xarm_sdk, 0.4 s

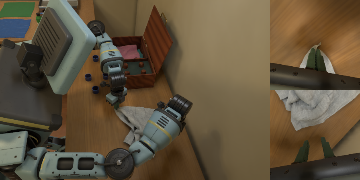R 657 -155 129, 0 -1 -100, 70 72 -1, 34. L 450 106 29, -1 0 -100, 79 62 -1, 2. Base. Camera 356 -593 959, 17 65 -74, 98 -18 7
right.set_servo_cartesian([657.4, -154.9, 129.1, -179.7, 0.3, 135.8])
right.set_gripper_position(261)
left.set_servo_cartesian([449.9, 105.8, 29.3, -179.6, -0.3, 128.0])
left.set_gripper_position(16)
base.move(0.0, 0.0, 0.0)

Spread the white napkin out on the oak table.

right.set_servo_cartesian([657.7, -154.8, 128.9, -179.7, 0.3, 135.8])
left.set_servo_cartesian([439.2, 110.6, 29.6, -179.7, -0.2, 127.2])
left.set_gripper_position(24)
base.move(-0.1, 0.2, 0.0)
